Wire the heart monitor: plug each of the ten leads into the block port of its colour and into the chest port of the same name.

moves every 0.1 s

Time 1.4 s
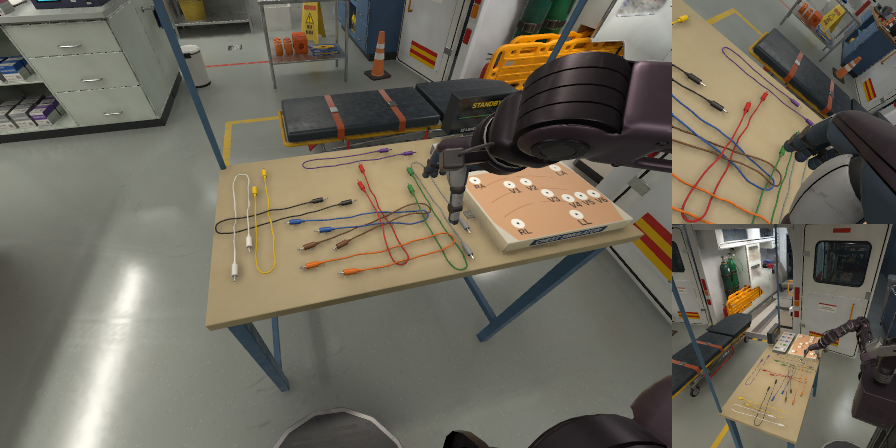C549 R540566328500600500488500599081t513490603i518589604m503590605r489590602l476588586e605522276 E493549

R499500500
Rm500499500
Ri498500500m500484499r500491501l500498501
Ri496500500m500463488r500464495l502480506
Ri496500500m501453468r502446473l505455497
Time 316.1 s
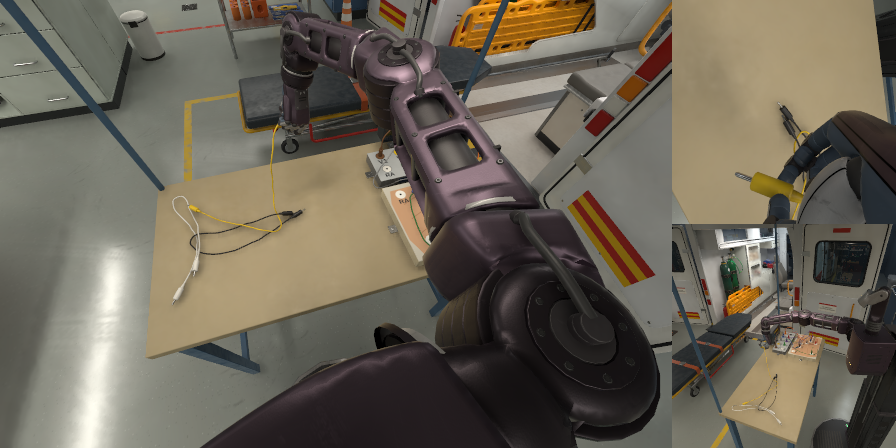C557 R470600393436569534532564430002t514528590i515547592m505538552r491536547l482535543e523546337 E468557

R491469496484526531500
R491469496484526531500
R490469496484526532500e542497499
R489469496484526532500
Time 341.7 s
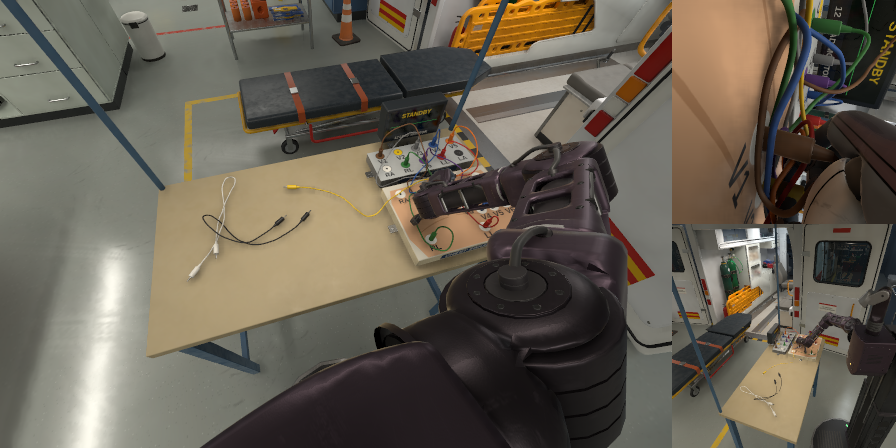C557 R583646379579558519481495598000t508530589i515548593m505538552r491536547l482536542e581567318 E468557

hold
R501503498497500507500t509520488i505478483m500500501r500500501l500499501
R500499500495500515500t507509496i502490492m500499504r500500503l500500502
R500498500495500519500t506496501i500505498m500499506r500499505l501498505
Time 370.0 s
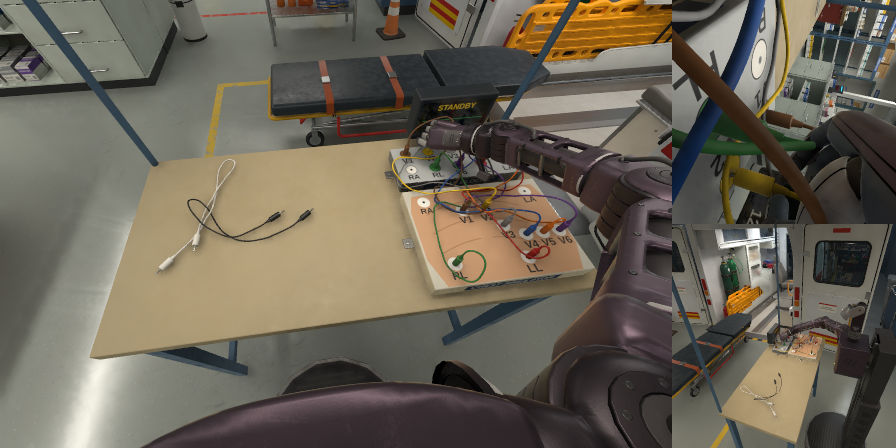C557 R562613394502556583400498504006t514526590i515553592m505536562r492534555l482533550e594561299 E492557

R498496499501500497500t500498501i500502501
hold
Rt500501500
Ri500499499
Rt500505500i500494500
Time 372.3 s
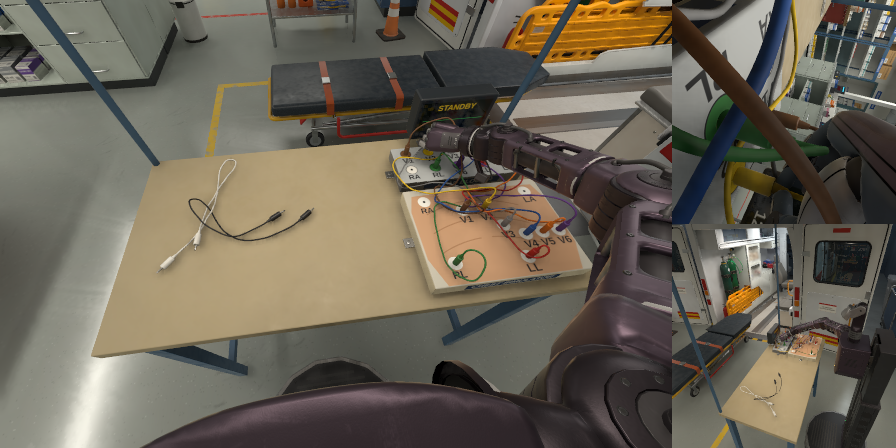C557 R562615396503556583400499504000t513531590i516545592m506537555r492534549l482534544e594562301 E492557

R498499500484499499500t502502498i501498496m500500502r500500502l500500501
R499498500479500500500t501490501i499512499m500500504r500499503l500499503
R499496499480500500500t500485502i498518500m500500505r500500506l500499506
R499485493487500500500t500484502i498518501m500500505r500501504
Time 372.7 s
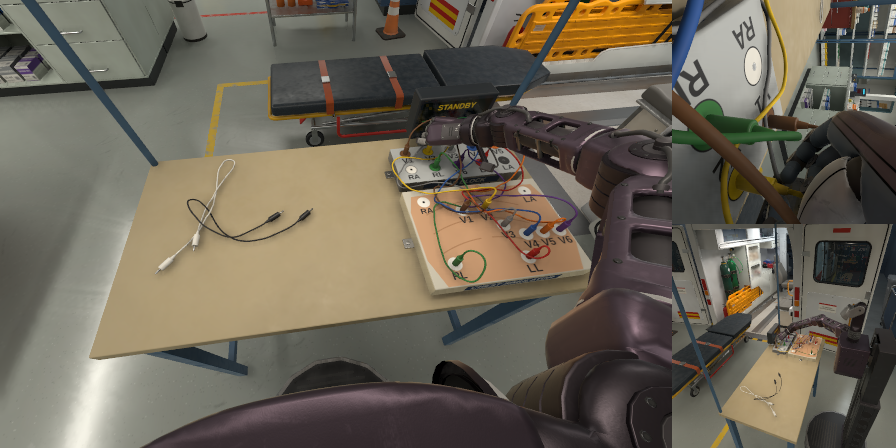C557 R562615394502573568400499503009t514524591i515554591m506536558r492533552l482533547e589555305 E492557

R498472488494500500500t500492500i499509500m499500505r500501503
R495457487496501500500t500498499i499502500
R488447492495500500500
R472445500489501500500i500499500
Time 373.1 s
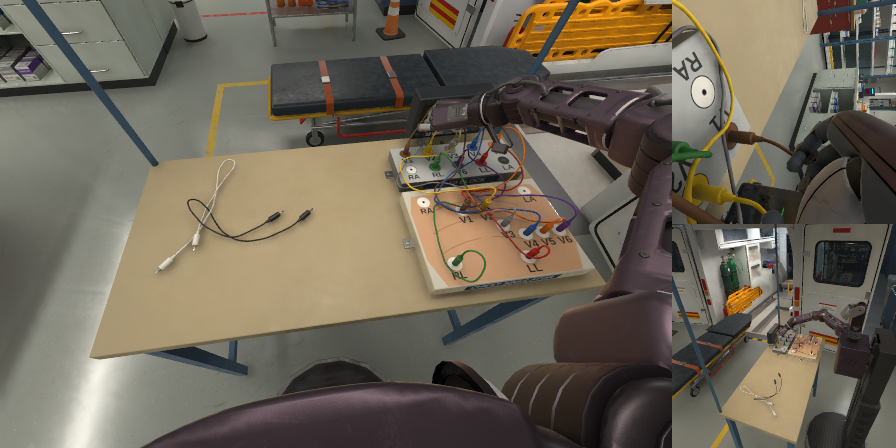C557 R560601391502579562400500504021t514516590i513563591m505536563r492534555l482533550e591543304 E492557

R456452504483501501500e471469520
R441467503478502501500e459478526
R432484498475503502500e453490528
R429495493474505502500e449496527
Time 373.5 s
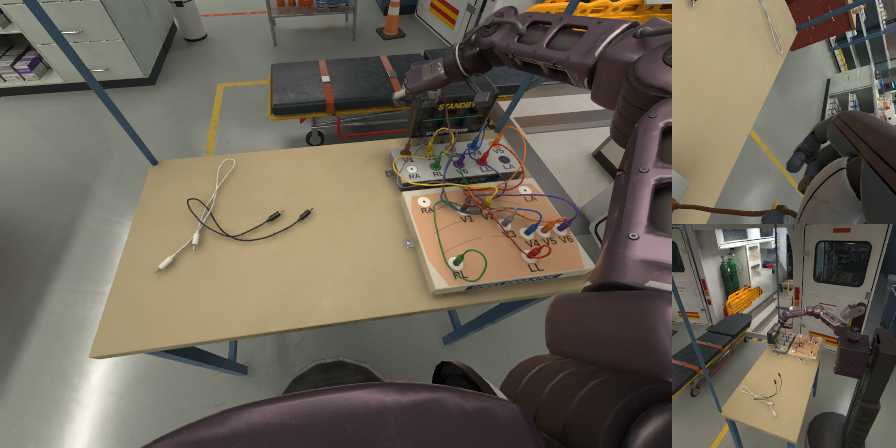C557 R540587391502592539400500506021t514516590i514562591m505536563r492534555l482533550e578532312 E492557

R429502489474506503500e447502525
R431507482475507504500
R432511476475509505500
R438516468477511506500
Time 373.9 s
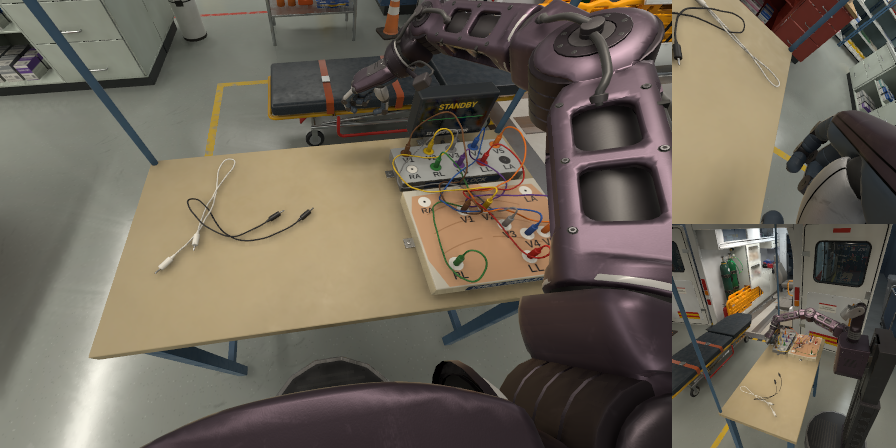C557 R513590384500600506401499516021t514516590i514562591m505536563r492534555l482533550e560533320 E492557

R442519463479513506500e487505504
R446521459481515506500
R448522458481516506500
R450525459481517507500
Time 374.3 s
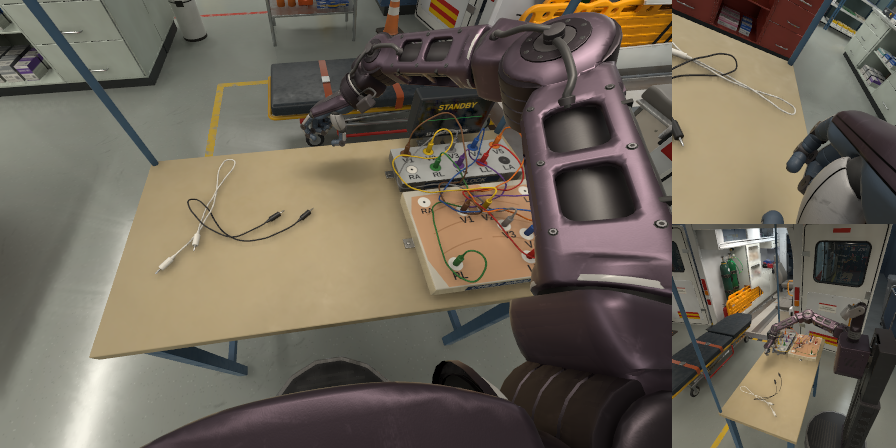C557 R494597370492598482405498532021t514516590i514562591m505536563r492534555l482533550e555534321 E492557

R453529462481517508500
R460534467482518510500
R467539471483520511500
R475542477485521511500
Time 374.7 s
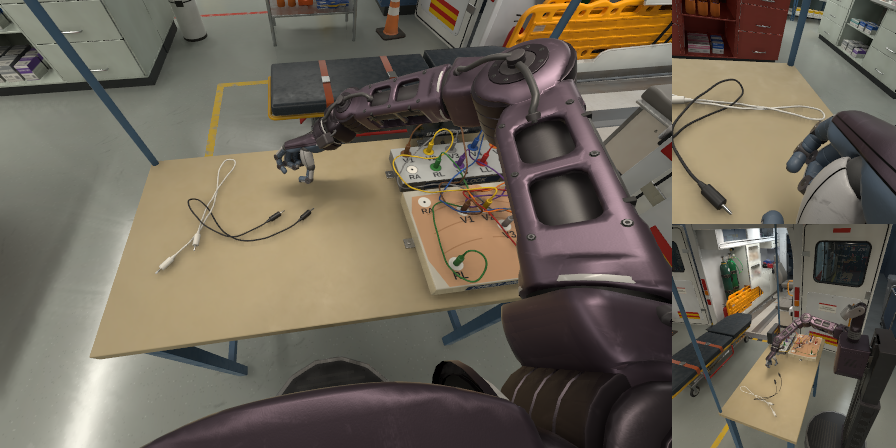C557 R475611355472588461417499556021t514516590i514562591m505536563r492534555l482533550e552541322 E492557

R481541482487520510500
R487532487490515508500
R492521492494510506500
R496510495497505503500
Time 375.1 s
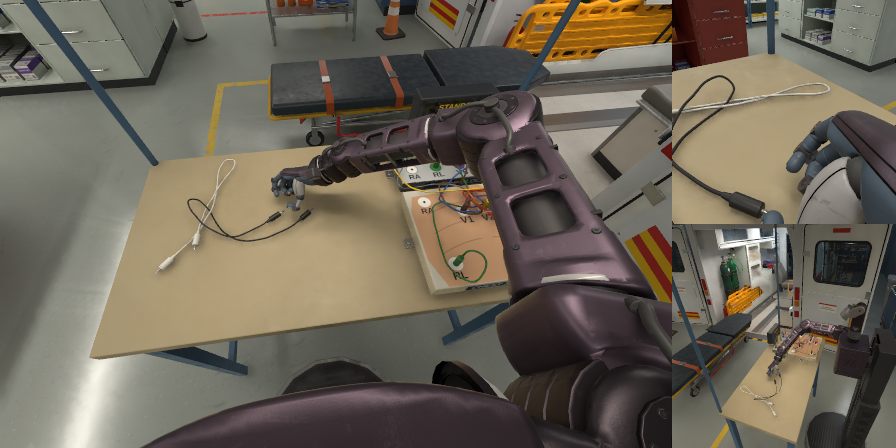C557 R469623349454577456431500573021t514516590i514562591m505536563r492534555l482533550e553554322 E492557

hold
R499500499
hold
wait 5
R489509489500502500500t500505500i500495500
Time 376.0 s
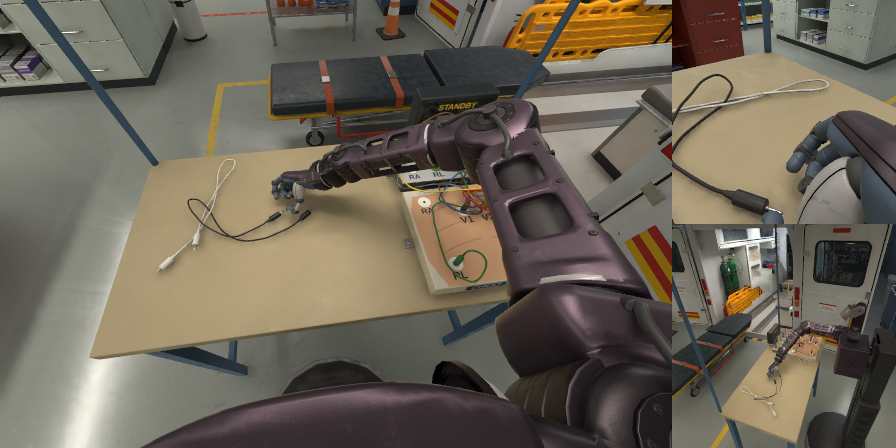C557 R469624349453576456433500574021t514516590i514562591m505536563r492534555l482533550e553556322 E492557

R479517481500504500500
R479521481i501495500
R487516490i501495500
R495509496t501501500i501495500
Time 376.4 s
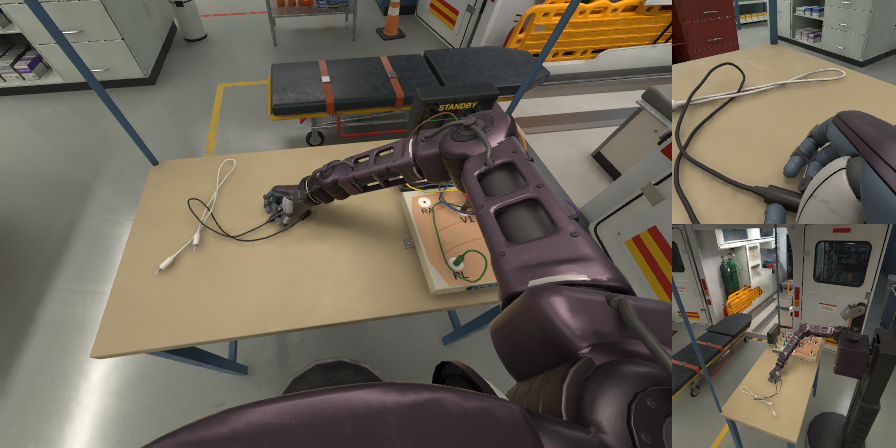C557 R463631344451576458435500576013t514521590i515557591m505536562r492534555l482533550e549560322 E492557

R499505497t500498500i500495500
Rt500497500i500495500
Ri500495500
Ri501495500
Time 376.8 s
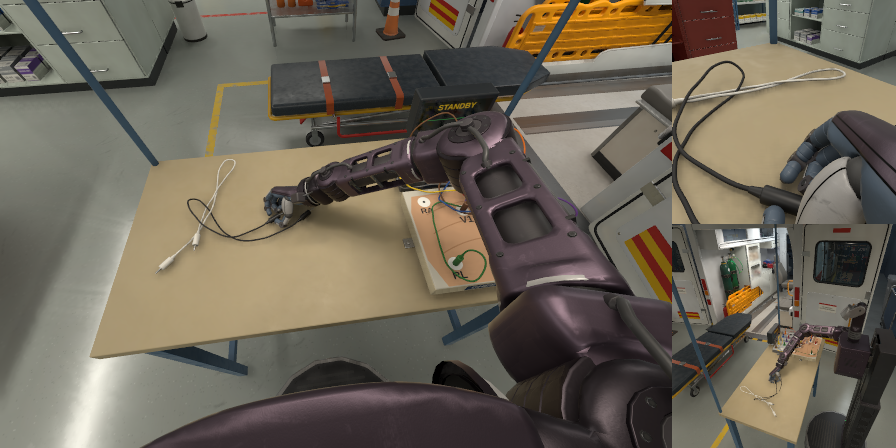C557 R462631344451577459435499576012t514519590i515551592m505536563r492534555l482533550e548560322 E492557

Ri501495500
Rt500499500i501495500
Ri501495500
Rt500501500i500499499
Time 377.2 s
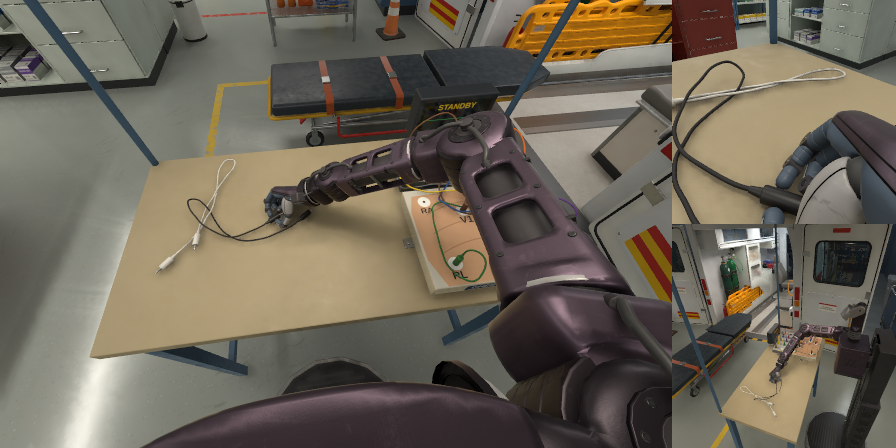C557 R462631344451577460435499576010t514518590i516545592m505536563r492534555l482533550e548560322 E492557

Rt500505499i500498498m500500499r500500499l500500499
Rt500508498i500496497m501500497r500500497l500500498
Rt501507498i501495497 E501498
Rt500506498i501494497m500500497l500500498 E512483
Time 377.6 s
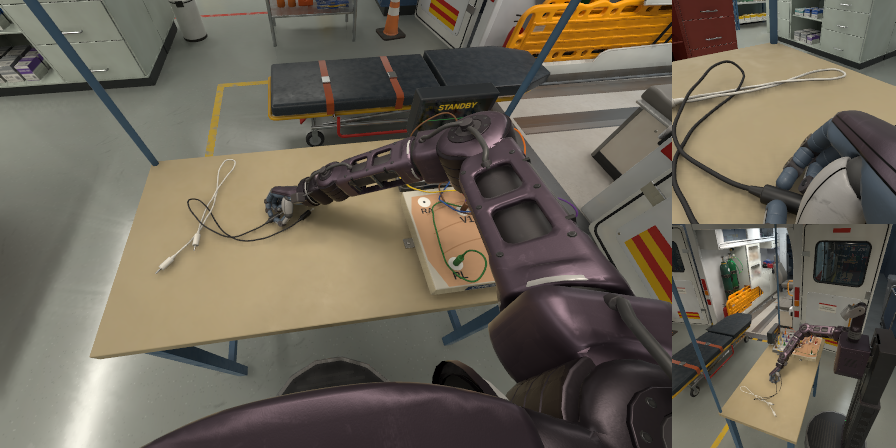C557 R462631344451577459435499576004t515524590i516545591m506536560r492534553l483533548e548560322 E492557

Ri501492496m500500497r500500498l500500498 E532455
Ri501492496r500500498 E557421
Rt500503498m500500497r500500498l500500498 E577393
Rr500500498 E585381
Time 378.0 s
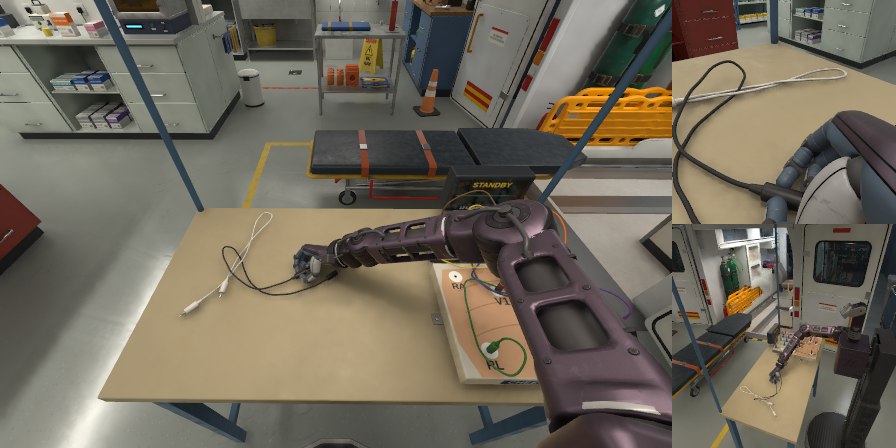C542 R483635345445577469450499587003t515525590i516545592m506537557r492534551l483533546e563564307 E503542

Rm500500497r500500498l500500498 E579390
Rt499502498r499500498 E559418
Rm500500498r499501498l500501498
Rm500501498
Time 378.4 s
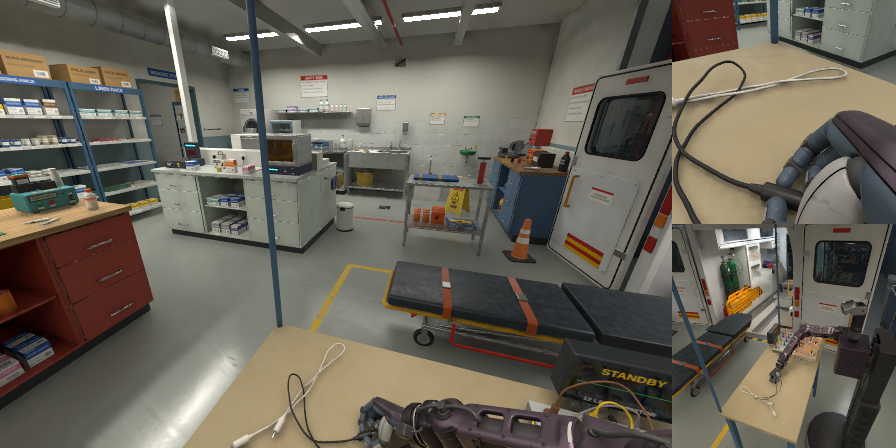C520 R515644341438577485477500597003t515525590i516545592m506537554r492534549l483533544e582573283 E519519

Ri502492495r500501499
Rm500501499r500501499l499501500
hold
Rr500501499l499501500
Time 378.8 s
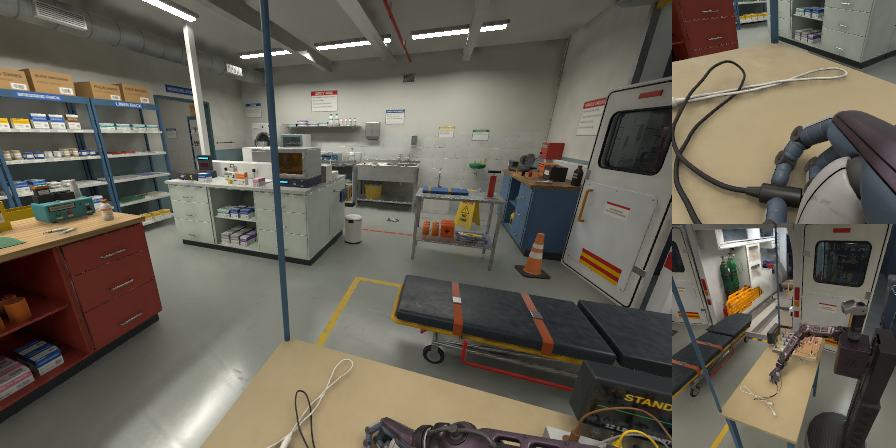C518 R517645341438577486478500598004t514525590i520545592m506538553r492535547l482535543e583574281 E520518

Rr500501499
Rt500503498
E496507
Ri497492495 E481529
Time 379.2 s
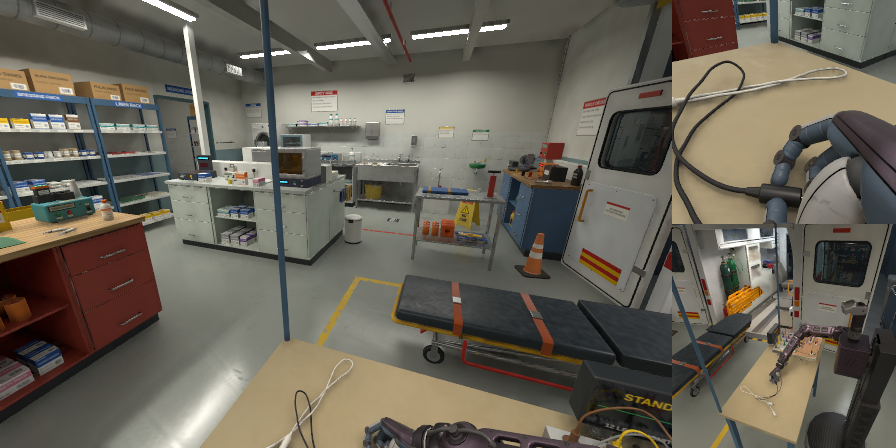C518 R517645341438577486478500598004t514525591i520545592m506538553r492536547l482535543e583573281 E520518

E460561
E440592
E430608
Rt502503498 E433604
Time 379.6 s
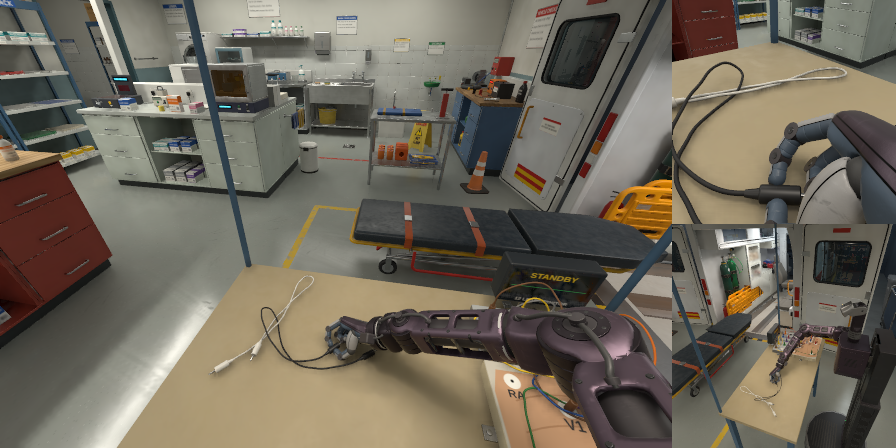C536 R494638344442577474459500591004t514525591i522544592m506538553r492536547l482535543e570567300 E508536

E449579
Ri496492494
hold
hold
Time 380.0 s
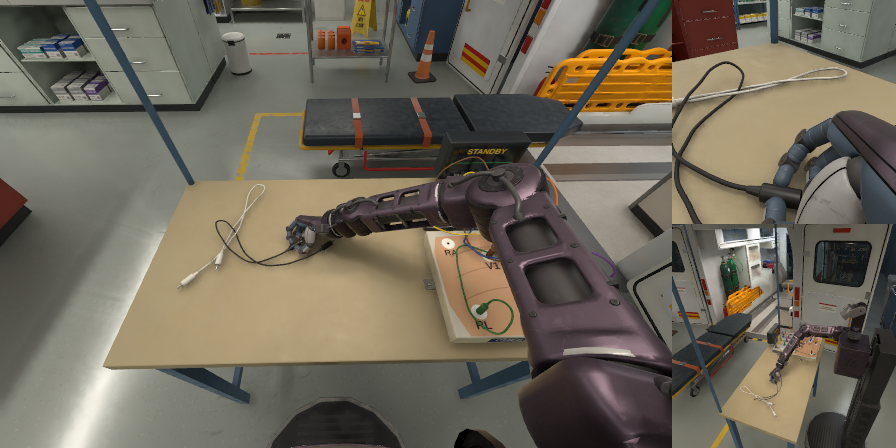C552 R474633346447577464444500583004t516525591i516545592m506538553r492536547l482535543e557562315 E498551

Rt501503498i501492495
hold
hold
hold
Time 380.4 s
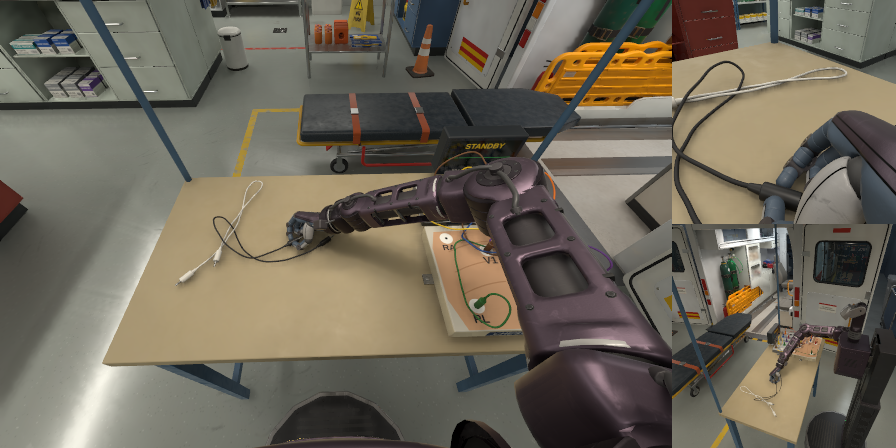C552 R474633346447577464444500583004t516525591i516545592m506538553r492536547l482535543e557562315 E498552

Rt500504497i502490493
R499501498t500510495i503485490m500500501r500500501
R499492498t500513493i504483487
R498482498t500514493i504481486
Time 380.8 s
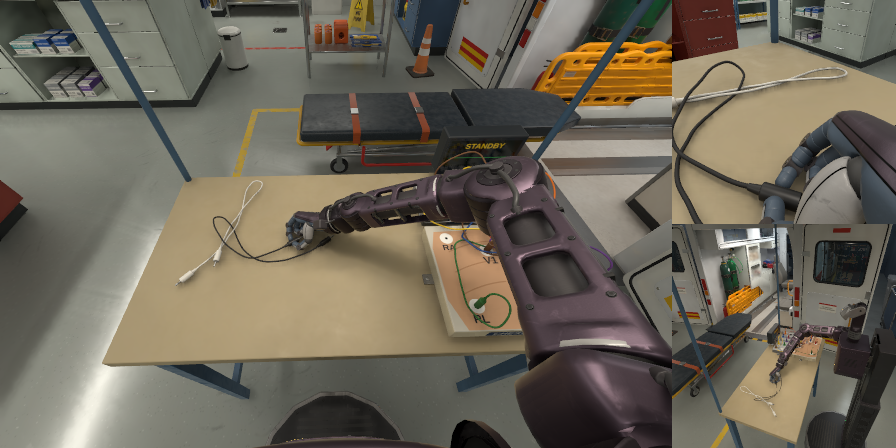C552 R474632345447577464443500582004t516525591i516545592m506538553r492536547l481535543e557561315 E498552

R498472499i504483487m500500499r499501499
R498468499t500509496i503487491
R494460500502498501500t500506496i503489492
R487452501505496502500t500506497
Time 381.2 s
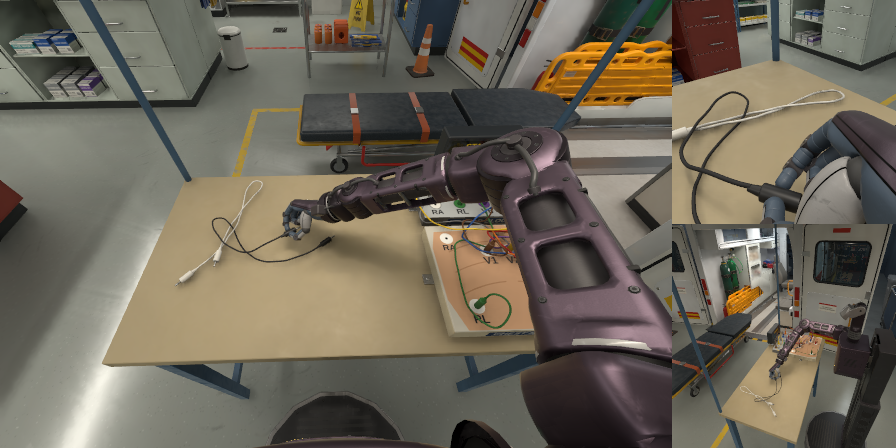C552 R473620345447576464443499582004t516525591i516545592m506538552r491536547l481535543e558550316 E498552

R479443501508494504500
R473438501510493505500
R471436501511492506500
R471436502512492506500
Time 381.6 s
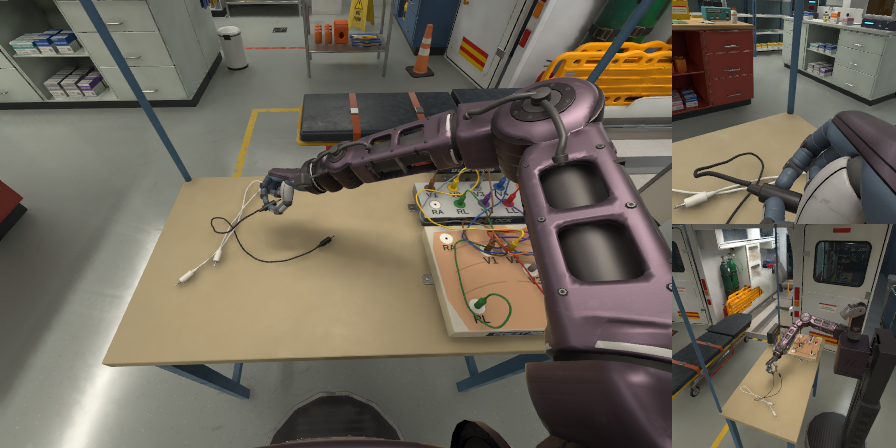C552 R464597346445577468437486576004t516525591i516544592m506538552r491536547l481535543e555537316 E498552

R472435502513493508500
R473438501513494509500
R475439501513495511500
R476439501514495513500t499506497i503488492
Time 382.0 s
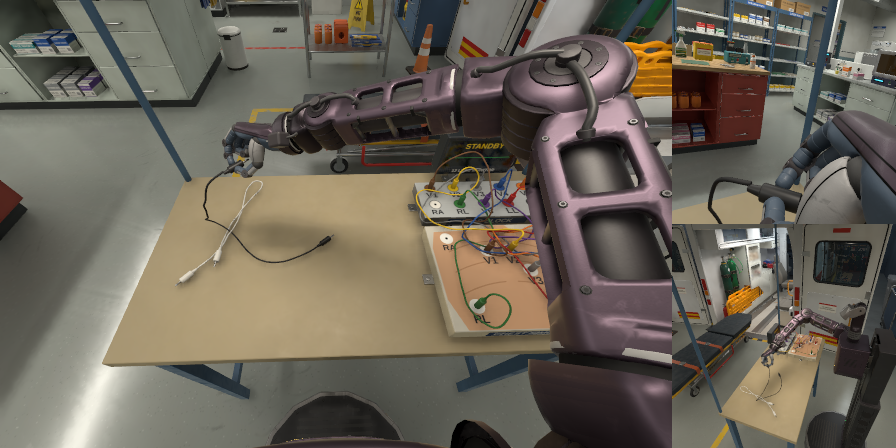C552 R453573347439576477433466566004t516525591i516544592m506538552r491536547l481535543e553528314 E498552

R478441501515496515500t499507496i503488491
R479442501516497517500t499509496i503486490
R479442501516498519500t500511494i504485488
R480443501516498519500t500513493i504483487
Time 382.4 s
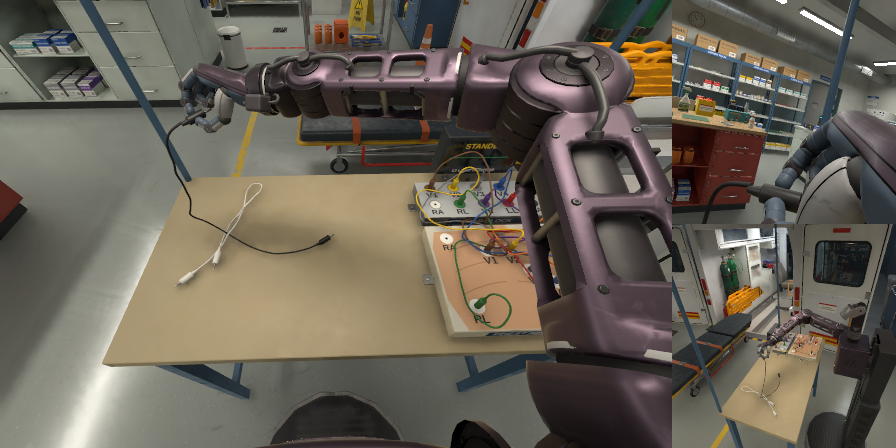C552 R445549349425565488440440553004t515525591i516544592m506538552r491536547l481535543e552531315 E498552

R479443501516498519500t500514492i504482485
R479443501517497519500t501516491i505481484
R480444500516498519500t500516491
R482445500515499518500e472521503
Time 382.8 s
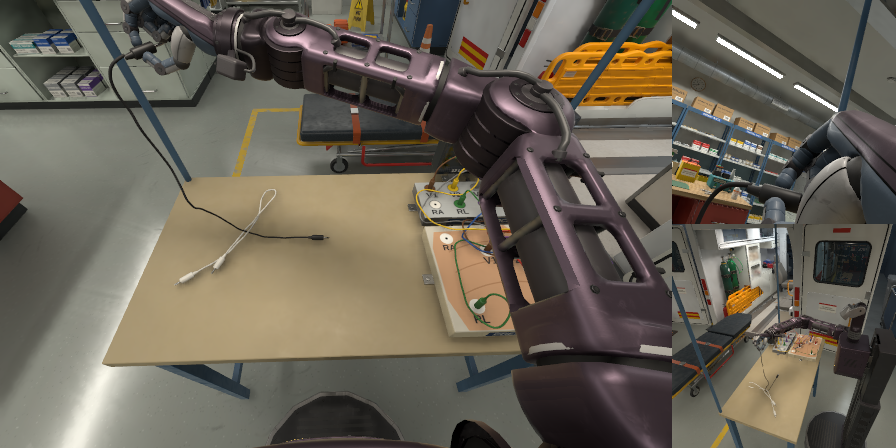C552 R437527350411546498456418536004t515525591i516544592m506538552r491536547l481535543e545539317 E498552

R484445499514501516500e471513501
R487446498512502514500e470507500
R490447497511503512500
R493448497510504510500
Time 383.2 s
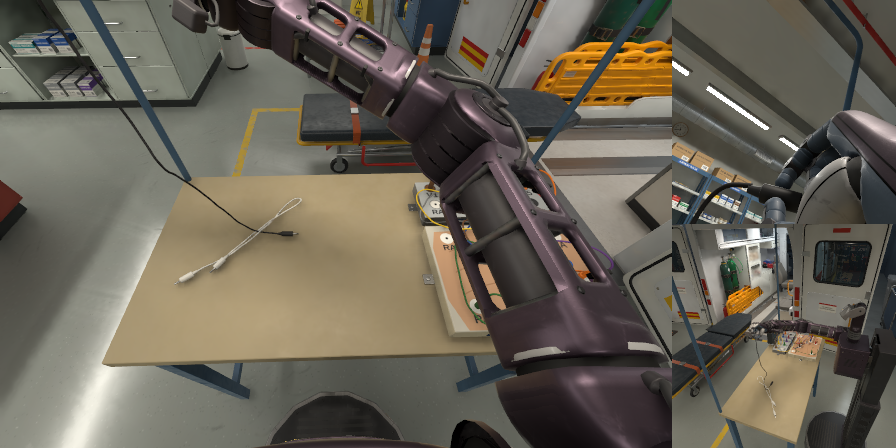C552 R432505350404528506474406522004t515525591i516544592m506538552r491536547l481535543e535541317 E498552

R496449496508505509500
R498450495507506508500
R499451495507506507500
R499451495507507506500e488472493
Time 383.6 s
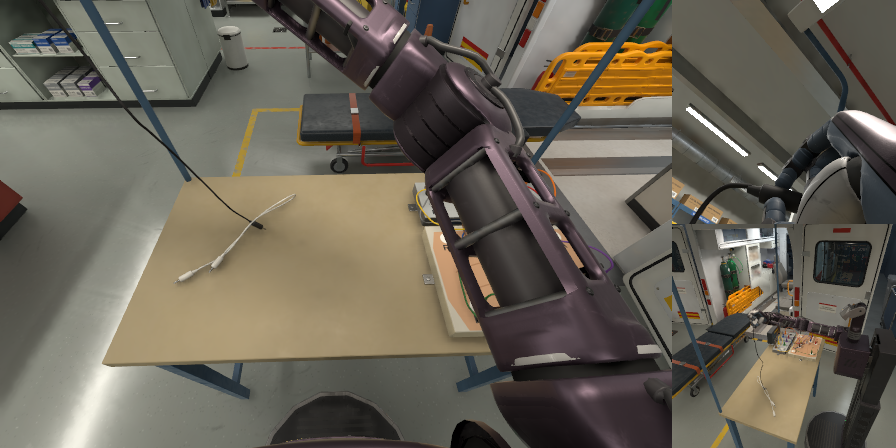C552 R431485349403517515485402513004t515525591i516544592m506538552r491536547l481535543e529534315 E498552

R499450495506507507500e487472491
R499451495506507507500
R499452495506506506500
R499455496506506506500
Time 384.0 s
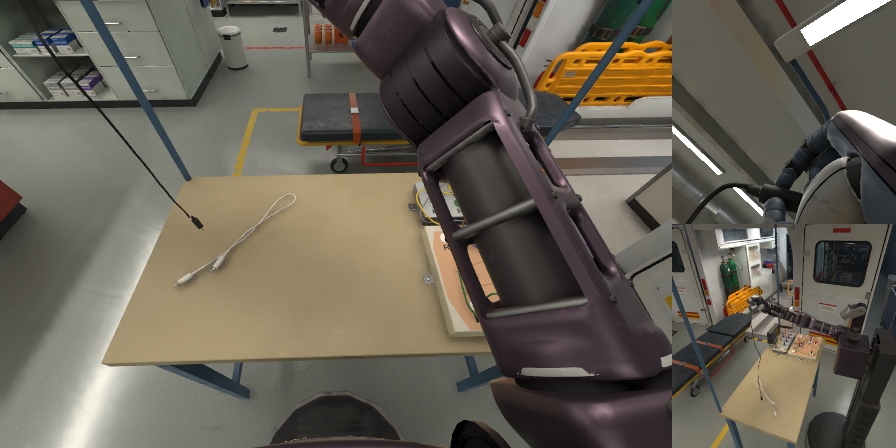C552 R431466348403507524494400506004t515525592i516544593m506538552r491536547l481535543e523523311 E498552

R500464496505505505500
R500476497503504504500
R500487498
hold
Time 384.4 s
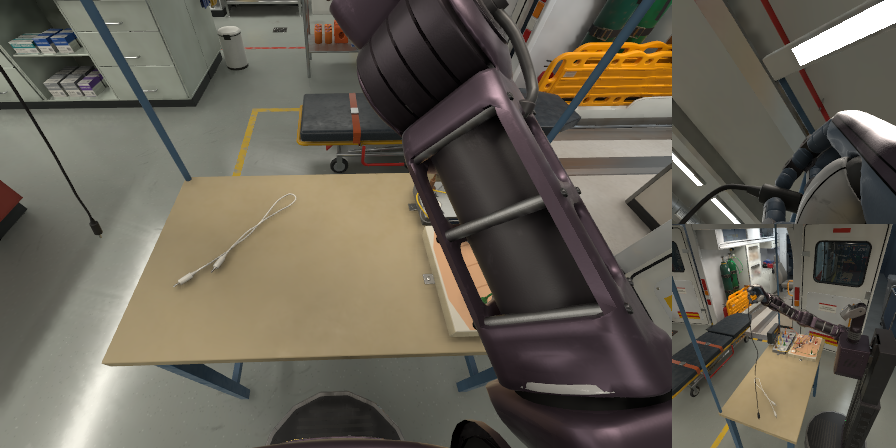C552 R431455348404501530499400501004t515525592i516544592m506538552r491536547l481535543e518517308 E498552

hold
Rt499511494i504484487
Rt498506497i503488491
hold
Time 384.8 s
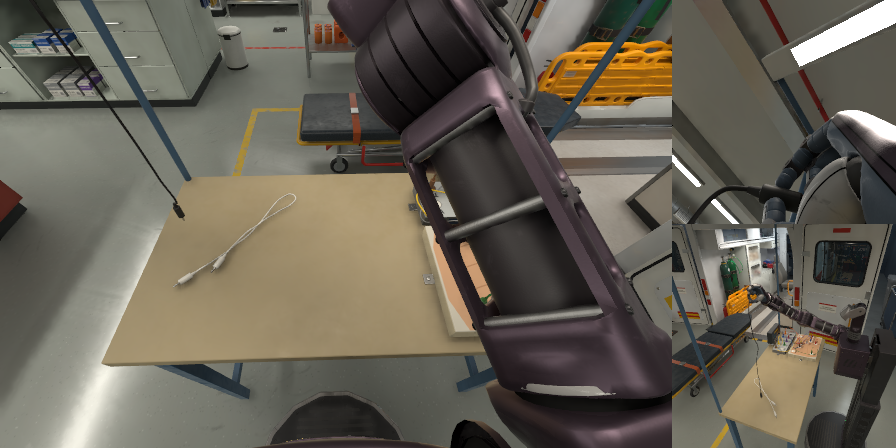C552 R431454348404501530500400501004t515525592i516544593m506538552r491536547l481535543e518517308 E498552

R499500498501500500500t498506497
R500500498
R500500498
hold
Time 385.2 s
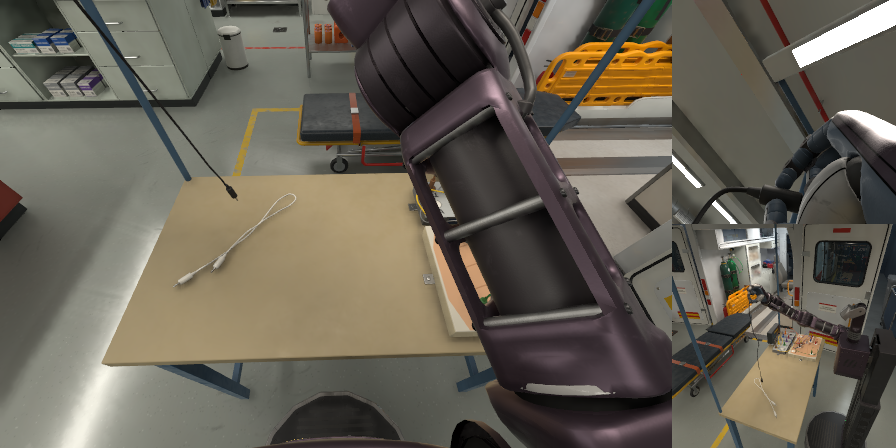C552 R431455348405500530500400500004t514524592i516544593m506538552r491536547l481535543e518518308 E498552

hold
hold
hold
hold
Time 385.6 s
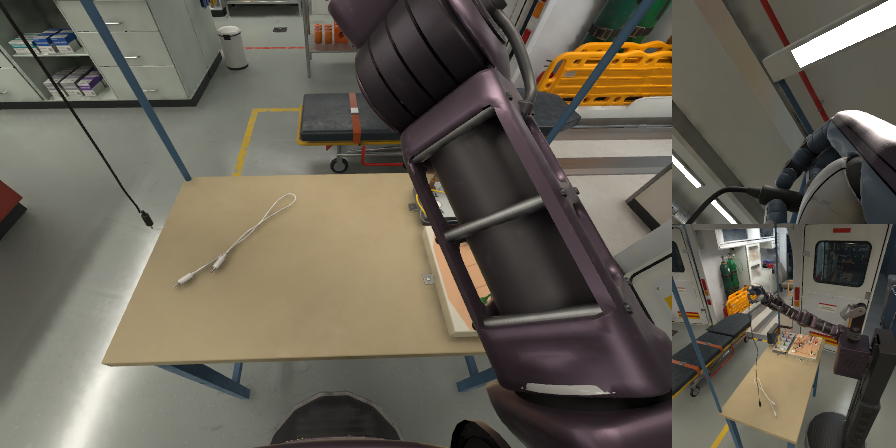C552 R431455348404500530500400500004t514524592i516544593m506538552r491536547l481535543e518518308 E498552

hold
hold
hold
hold
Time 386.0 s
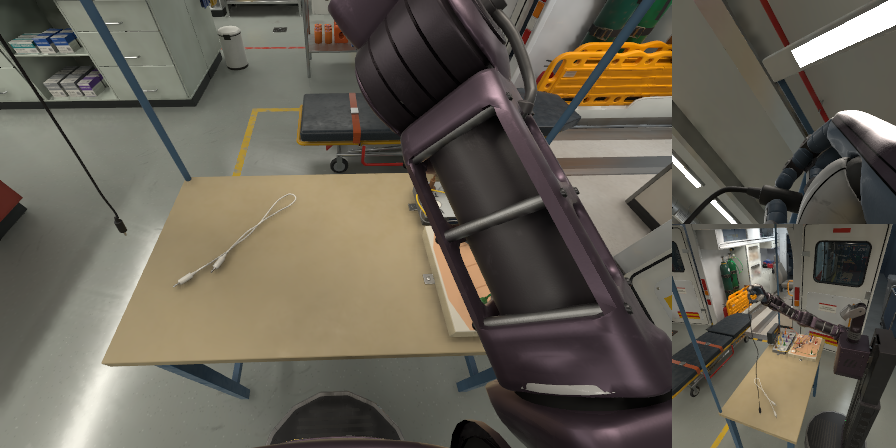C552 R431455348404500530500400500004t514524592i516544593m506538552r491536547l481535543e518518308 E498552

hold
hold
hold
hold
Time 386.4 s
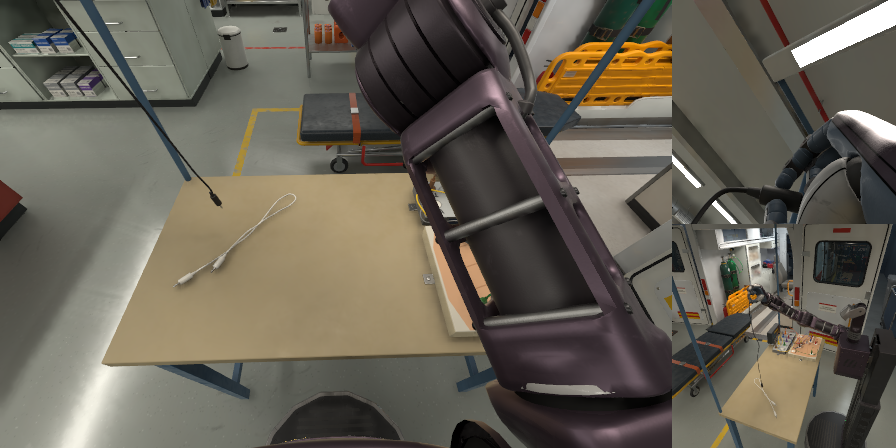C552 R431455348404500530500400500004t514524592i516544593m506538552r491536547l481535543e518518308 E498552

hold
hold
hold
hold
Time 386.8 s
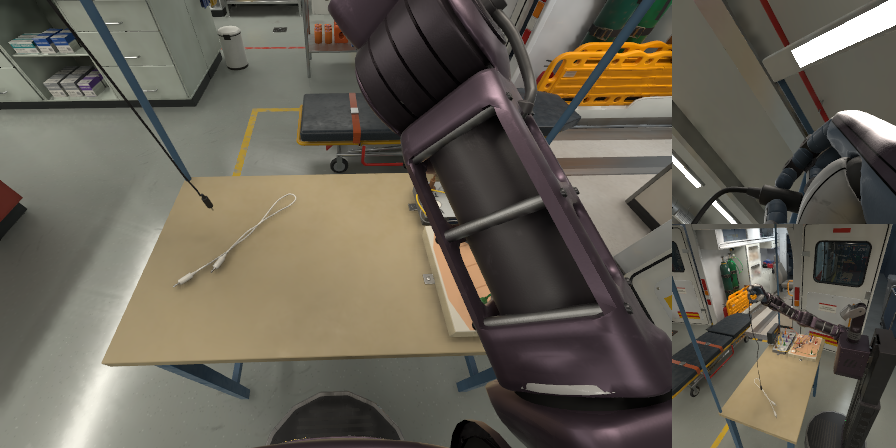C552 R431455348404500530500400500004t514524592i516544593m506538552r491536547l481535543e518518308 E498552

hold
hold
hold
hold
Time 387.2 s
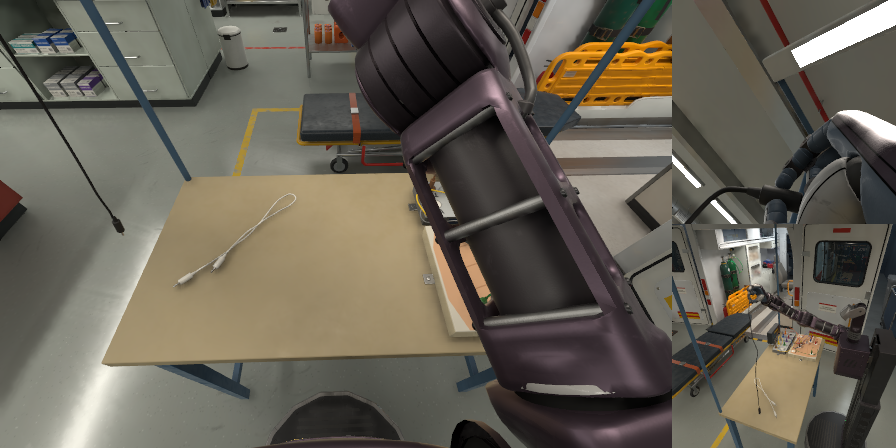C552 R431455348404500530500400500004t514524592i516544593m506538552r491536547l481535543e518518308 E498552

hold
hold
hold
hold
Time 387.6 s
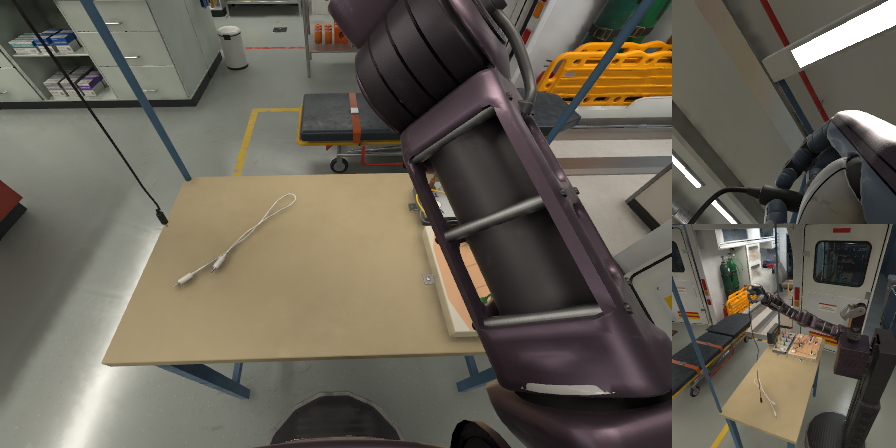C552 R431455348404500530500400500004t514524592i516544593m506538552r491536547l481535543e518518308 E498552

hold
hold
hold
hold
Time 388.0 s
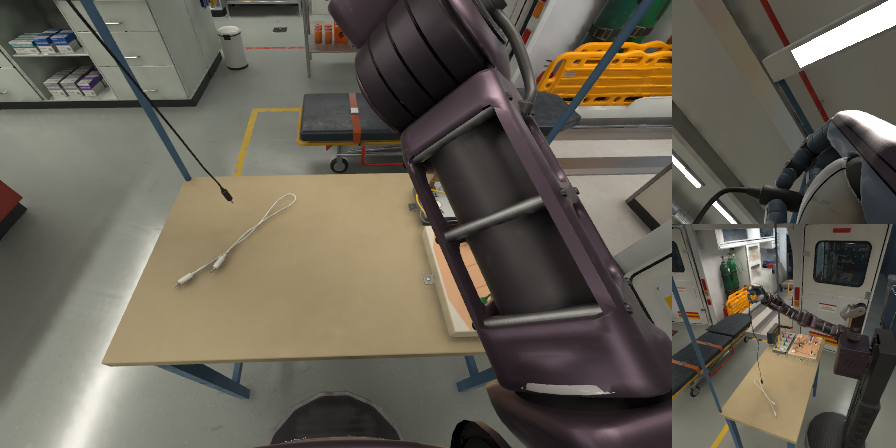C552 R431455348404500530500400500004t514524592i516544593m506538552r491536547l481535543e518518308 E498552

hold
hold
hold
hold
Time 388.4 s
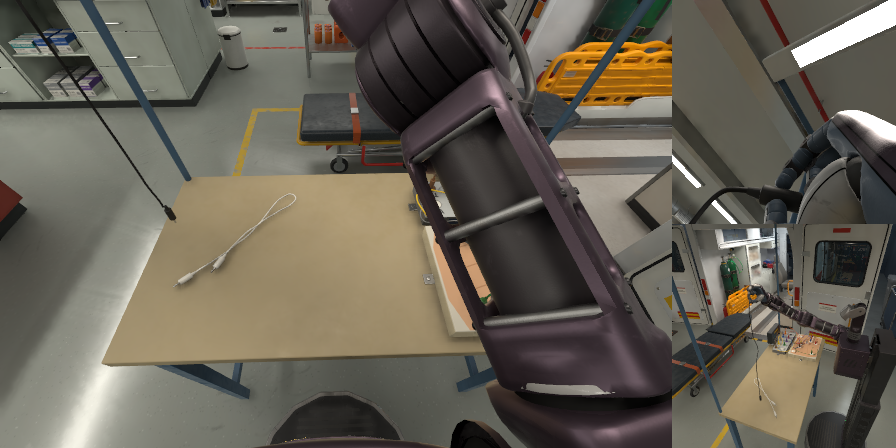C552 R431455348404500530500400500004t514524592i516544593m506538552r491536547l481535543e518518308 E498552

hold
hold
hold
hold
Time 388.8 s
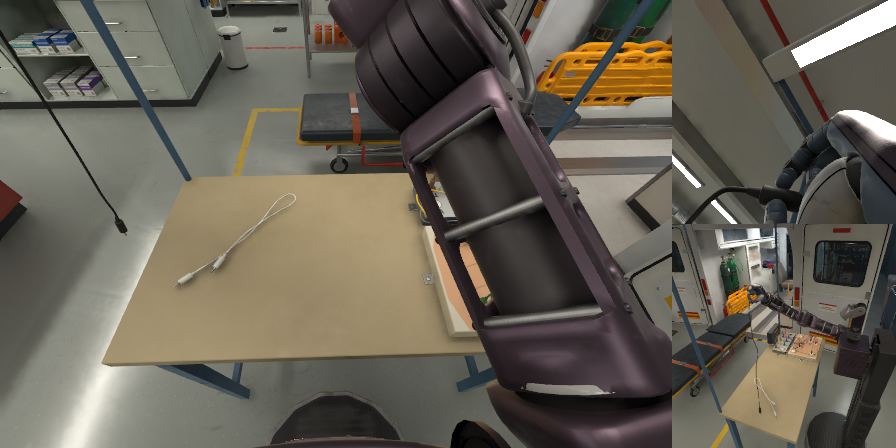C552 R431455348404500530500400500004t514524592i516544593m506538552r491536547l481535543e518518308 E498552

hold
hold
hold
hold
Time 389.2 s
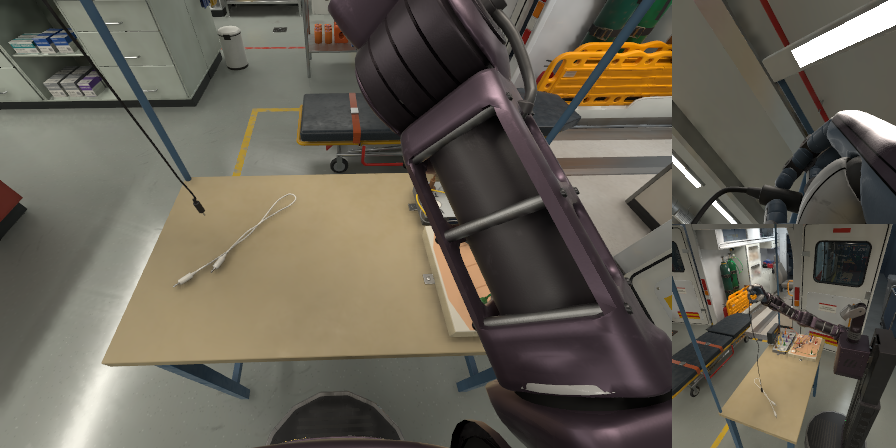C552 R431455348404500530500400500004t514524592i516544593m506538552r491536547l481535543e518518308 E498552

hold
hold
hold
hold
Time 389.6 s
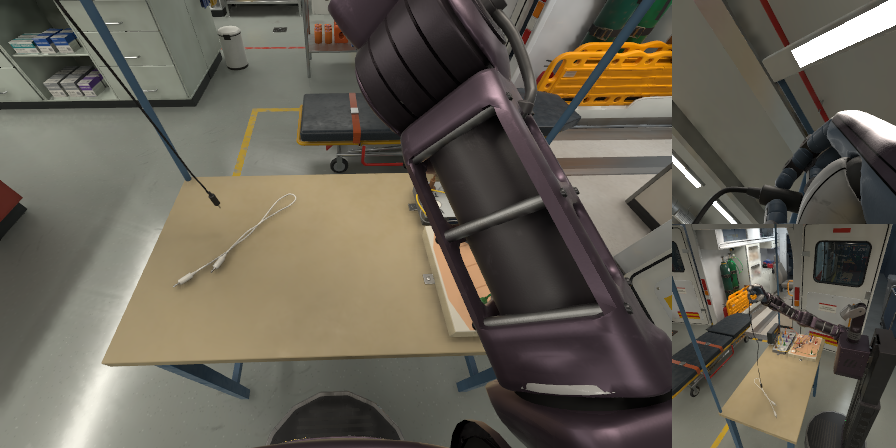C552 R431455348404500530500400500004t514524592i516544593m506538552r491536547l481535543e518518308 E498552

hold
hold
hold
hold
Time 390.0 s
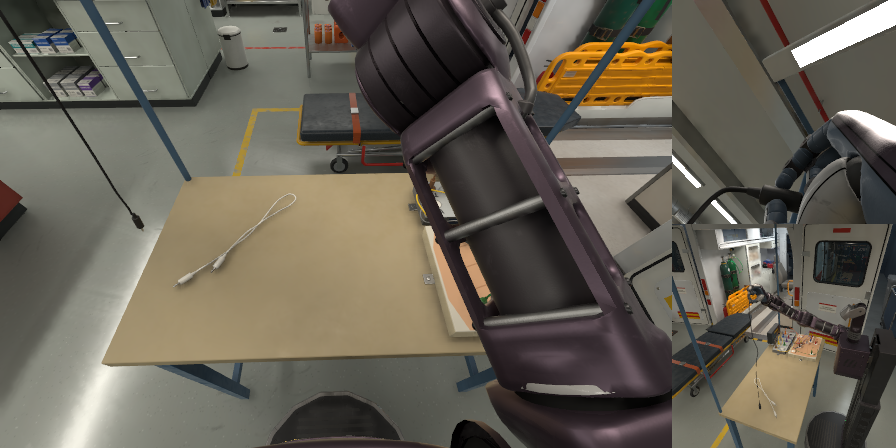C552 R431455348404500530500400500004t514524592i516544593m506538552r491536547l481535543e518518308 E498552

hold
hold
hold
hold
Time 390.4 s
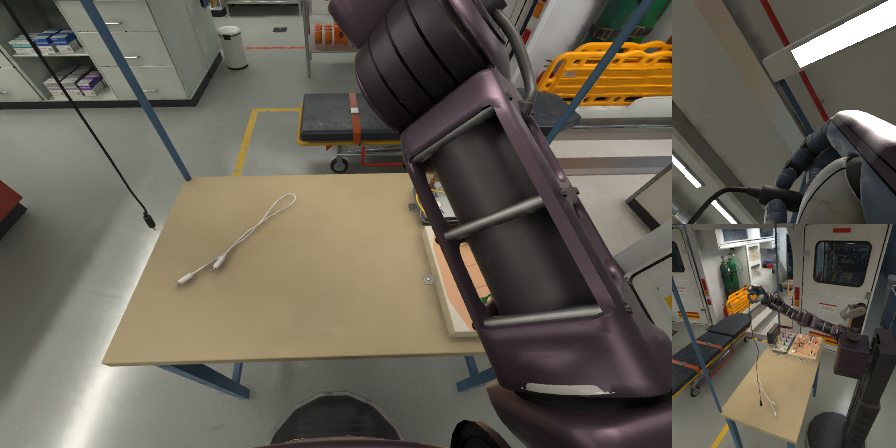C552 R431455348404500530500400500004t514524592i516544593m506538552r491536547l481535543e518518308 E498552

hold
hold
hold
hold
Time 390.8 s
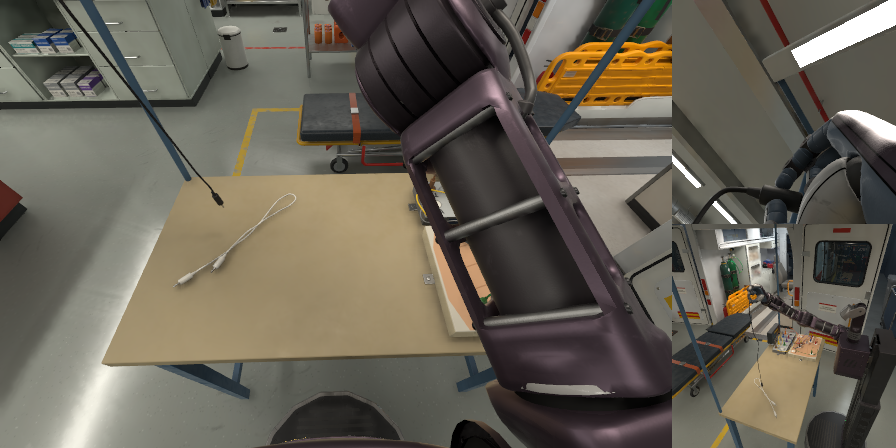C552 R431455348404500530500400500004t514524592i516544593m506538552r491536547l481535543e518518308 E498552

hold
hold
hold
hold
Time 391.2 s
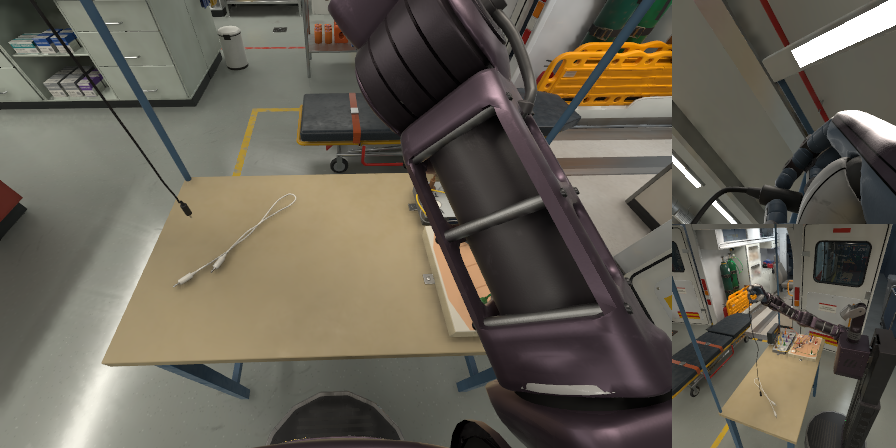C552 R431455348404500530500400500004t514524592i516544593m506538552r491536547l481535543e518518308 E498552

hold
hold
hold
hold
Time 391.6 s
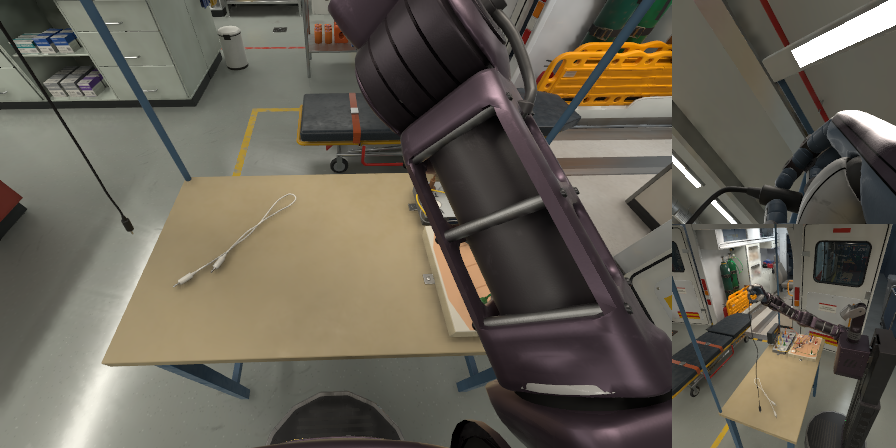C552 R431455348404500530500400500004t514524592i516544593m506538552r491536547l481535543e518518308 E498552

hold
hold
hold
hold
